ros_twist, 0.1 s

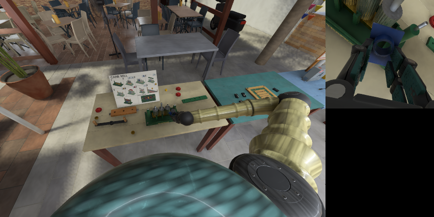R 588 -266 109, 64 1 -77, 27 -94 20, 33. Base. Head -17 51. Camera 123 -23 843, 60 -18 -78, -29 -96 0

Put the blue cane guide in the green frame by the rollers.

twist: {linear: {x: 0.067, y: 0.189, z: 0.051}, angular: {x: 0.43, y: -0.99, z: -0.49}}
gripper: {position: 0.000}
cmd_vel: {linear: {x: 0.000, y: 0.000}, angular: {z: 0.00}}
head: {pan: 0.00, tilt: 0.00}
